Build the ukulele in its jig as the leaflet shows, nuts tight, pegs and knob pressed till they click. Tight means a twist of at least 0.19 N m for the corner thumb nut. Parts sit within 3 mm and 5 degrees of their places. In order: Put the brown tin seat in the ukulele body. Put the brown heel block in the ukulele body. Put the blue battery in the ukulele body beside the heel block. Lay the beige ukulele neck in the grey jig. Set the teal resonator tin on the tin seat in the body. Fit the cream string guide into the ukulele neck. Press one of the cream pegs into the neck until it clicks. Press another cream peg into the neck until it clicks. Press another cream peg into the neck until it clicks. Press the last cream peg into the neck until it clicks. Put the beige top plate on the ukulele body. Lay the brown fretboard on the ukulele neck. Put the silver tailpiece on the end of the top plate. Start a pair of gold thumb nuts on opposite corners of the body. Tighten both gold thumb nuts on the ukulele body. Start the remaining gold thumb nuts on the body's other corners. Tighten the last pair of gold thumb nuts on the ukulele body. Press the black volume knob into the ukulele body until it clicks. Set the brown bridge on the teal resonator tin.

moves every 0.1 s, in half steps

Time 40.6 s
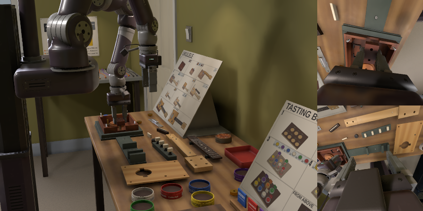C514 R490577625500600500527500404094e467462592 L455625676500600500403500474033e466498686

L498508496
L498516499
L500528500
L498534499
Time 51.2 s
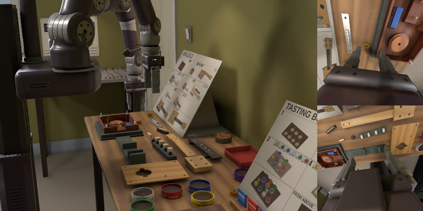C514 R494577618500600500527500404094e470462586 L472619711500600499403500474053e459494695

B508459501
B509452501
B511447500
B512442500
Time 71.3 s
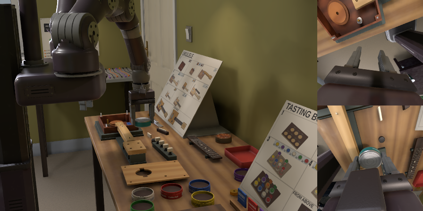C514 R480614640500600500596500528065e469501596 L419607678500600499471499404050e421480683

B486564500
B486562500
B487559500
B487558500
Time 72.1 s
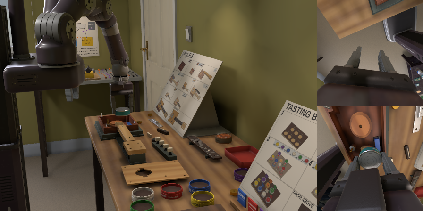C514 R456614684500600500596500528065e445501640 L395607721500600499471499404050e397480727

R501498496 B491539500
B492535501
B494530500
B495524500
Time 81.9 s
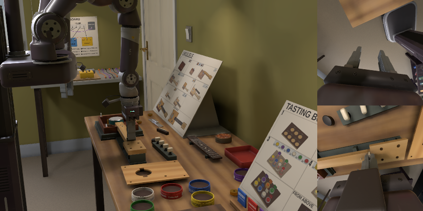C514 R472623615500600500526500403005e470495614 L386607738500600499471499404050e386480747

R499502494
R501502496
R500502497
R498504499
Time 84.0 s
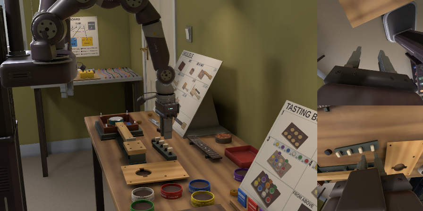C514 R506619601499600501534501406025e480495598 L386607738500600499471499404050e386480747

R524530488
R505516496
hold
hold
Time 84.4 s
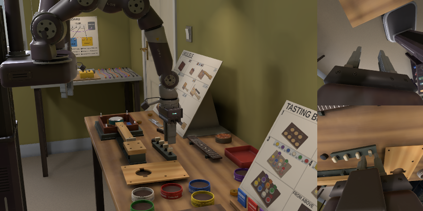C514 R508622601500600500535500406025e482500597 L386607738500600499471499404050e386480747

hold
R498520499
R498540499500498500500
R497538498
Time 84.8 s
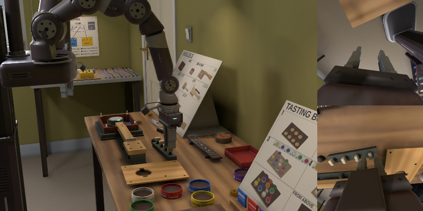C514 R508627601499600500535500406025e483504598 L386607738500600499471499404050e386480747

R500526497
R500516497501500498500
R498510499
hold
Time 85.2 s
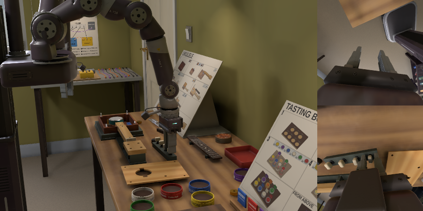C514 R508631601500600500536500407025e483508597 L386607738500600499471499404050e386480747

R498500499
hold
hold
R500498497500500500475
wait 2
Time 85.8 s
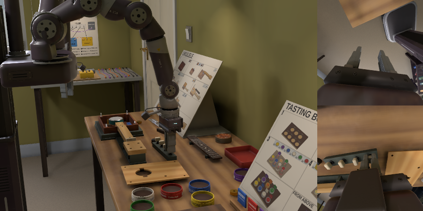C514 R508631601500600500536500407011e483508597 L386607738500600499471499404050e386480747

hold
R498486499
R498460499
R490436497500486500500
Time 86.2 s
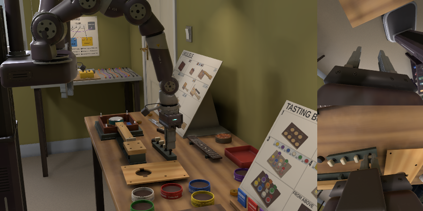C514 R508625601500600500537500407011e483504597 L386607738500600499471499404050e386480747

R473424493500460500500
R454432488502438501500
R438456487500422503500
R429476485499414502500
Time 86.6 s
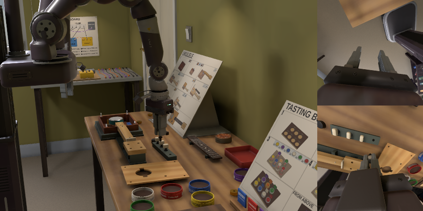C514 R498613599500600500576500435011e478490596 L386607738500600499471499404050e386480747

R427486484499414502500
R426492483500412500500
R423496483500414500500e467488491 Le500498500
R423502483500418500500e467496491
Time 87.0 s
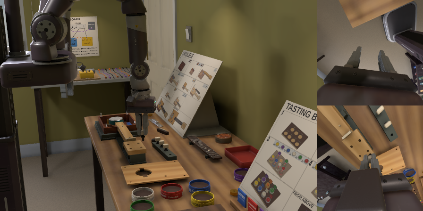C514 R482612595501600500600499493011e472485594 L386607738500600499471499404050e386480747

R426508483500424500500e484504491
R443512486499444502500e506510492 Le502500501
R473516493499472502500e510514497
R494514498e506514502
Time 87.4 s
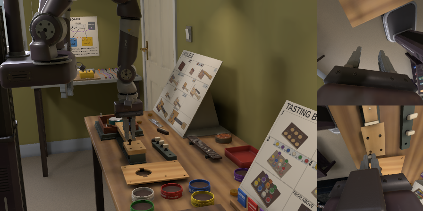C514 R472615593500600500596500527011e471487593 L386607738500600499471499404050e386480747

Re502506501
hold
hold
R497506500
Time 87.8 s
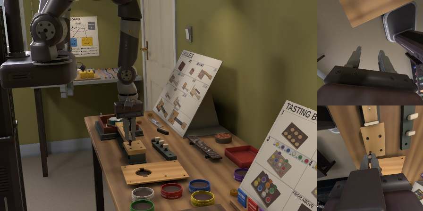C514 R473615594500600500596500526011e472488593 L386607738500600499471499404050e386480747

R499512502
R500512500
R500508500
R498506499501500498500
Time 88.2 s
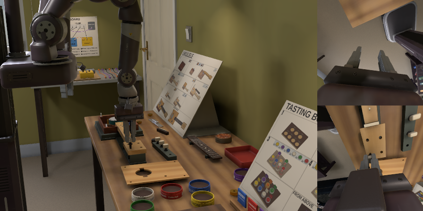C514 R473618594500600500596500526011e472490594 L386607738500600499471499404050e386480747

R498506499
R500510497
R500516497
R498520499
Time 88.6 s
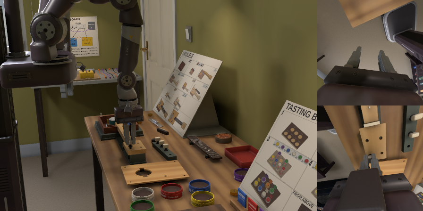C514 R473620594501600500596499526011e473492593 L386607738500600499471499404050e386480747

R498520499
R500518497
R500516497
hold
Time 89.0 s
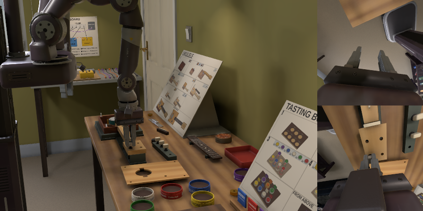C514 R473622594501600500596499527011e474494593 L386607738500600499471499404050e386480747

hold
hold
R500508497502500501515
R498502499
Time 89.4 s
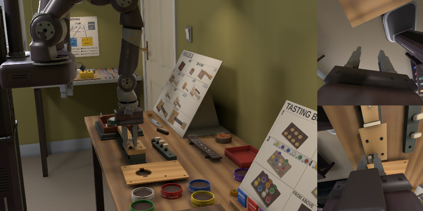C514 R472622594500600501596499526026e474494593 L386607738500600499471499404050e386480747

hold
R500490500498502499500
R502464501498510499500
R509438504500524500500
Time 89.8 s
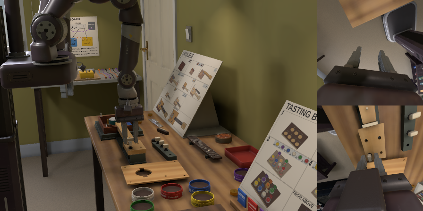C514 R473617594501600500598499521026e473492594 L386607738500600499471499404050e386480747

R540442520500554500500e497446515 Le501500498
R570462537502582501500e513468529 Le502500497
R584484544502594501500e515494531
R588498545502598501500e516512529
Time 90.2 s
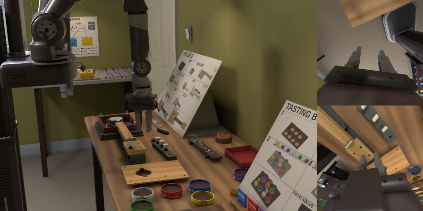C514 R487611602500600500593500463026e474484599 L386607738500600499471499404050e386480746

R584508542500596500500
R573518539500596500500
R557538530500590500500
R543554522501582498500
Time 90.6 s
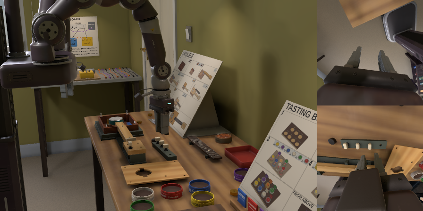C514 R502617610499600499548500412026e478492604 L386607738500600499471499404050e386480746

R522544511501550498500
R506524502
R500510497501502498500
hold
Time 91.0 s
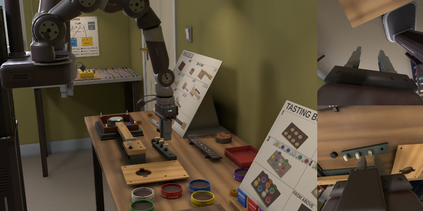C514 R504622611500600500535500406026e481499605 L386607738500600499471499404050e386480746

R497498498501500498500
R498498499
hold
hold
hold
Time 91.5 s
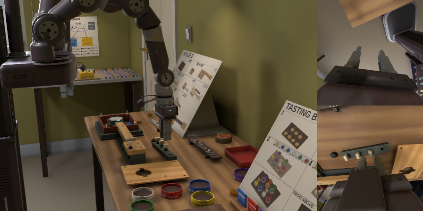C514 R504622611500600500535500406026e481499605 L386607738500600499471499404050e386480746

R498520496
R498538496500498500500
R500538497
R501526498
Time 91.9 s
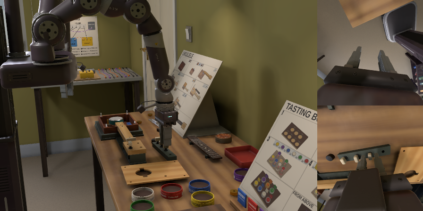C514 R504628611500600500536500407026e482504605 L386607738500600499471499404050e386480746

R498516499
R497508498
R497504498
hold
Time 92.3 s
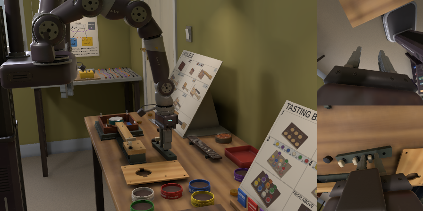C514 R504631611500600500536500407026e482507605 L386607738500600499471499404050e386480746

hold
hold
R498498499500500500474
hold
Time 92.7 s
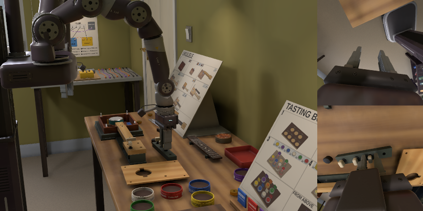C514 R504631611500600500536500407011e482507606 L386607738500600499471499404050e386480746

hold
hold
R500486497
R500460497
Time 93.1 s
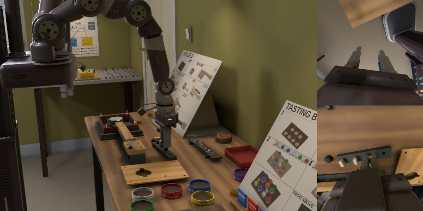C514 R504629611500600500536500407011e482506605 L386607738500600499471499404050e386480746

R490438497500486500500
R475426494500462500500
R457434491502438501500
R439454488502422501500
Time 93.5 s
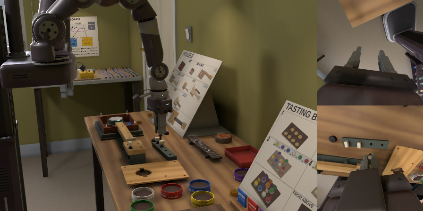C514 R498615610501600501564500423011e478492605 L386607738500600499471499404050e386480746

R431474486500414500500
R428486487499412502500
R426492485499414502500
R423496486500414500500
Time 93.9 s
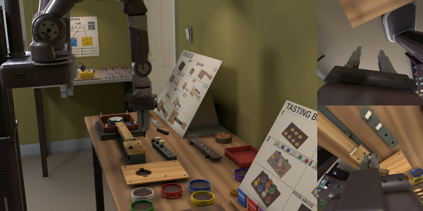C514 R483612607501600500597500477011e473486604 L386607738500600499471499404050e386480746

R423502486500416500500
R425508487500422500500
R444512489500444500500
R472514491499472502500
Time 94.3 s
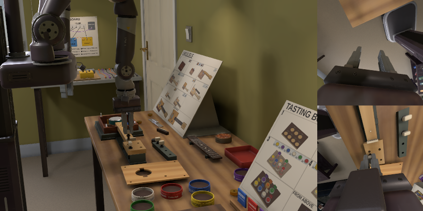C514 R469614605501600500597499525011e468486604 L386607738500600499471499404050e386480746

R492512497
Re544508510
R501502498
Re542500506
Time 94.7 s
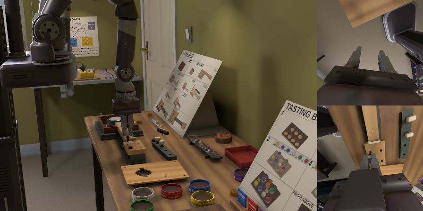C514 R469615605500600500596500526011e468488604 L386607738500600499471499404050e386480746

hold
R498502499501500498500
R500508500
R500510500
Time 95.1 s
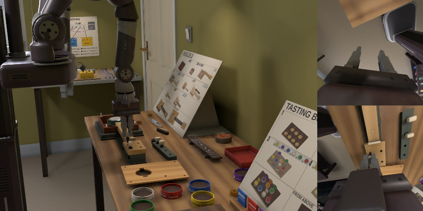C514 R469617605500600500596500526011e468489605 L386607738500600499471499404050e386480746

R501508498
R500508497
R500508497
R498510499
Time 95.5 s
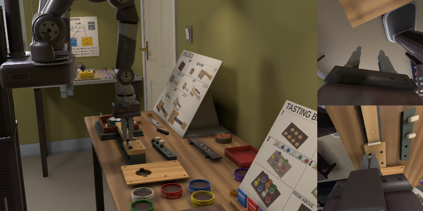C514 R470619605500600500596500526011e469491605 L386607738500600499471499404050e386480746

R498512499
R501516498
R501520498
R501520498
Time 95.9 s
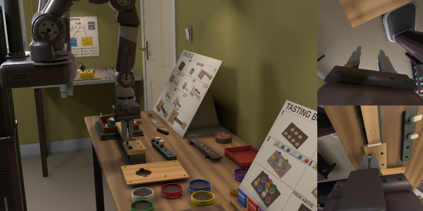C514 R469621605500600500596500526011e470493605 L386607738500600499471499404050e386480746

R501518498
R501514498
hold
hold
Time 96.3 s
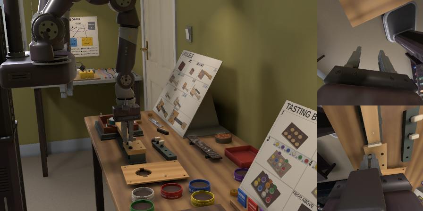C514 R469622605501600500597499526011e470494605 L386607738500600499471499404050e386480746

R501508498500500500515
R501502498
R501498498
R498490499501502498500
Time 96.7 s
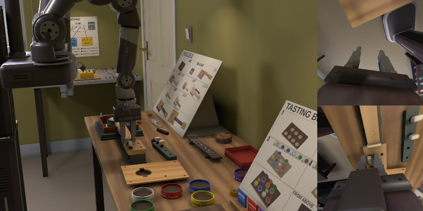C514 R470622605500600500597500526026e470494605 L386607738500600499471499404050e386480746

R503468502501514498500
R515446506500530500500
R539450518502558501500e501454508 Le501500498
R564468532502582501500e518474516 Le502500497
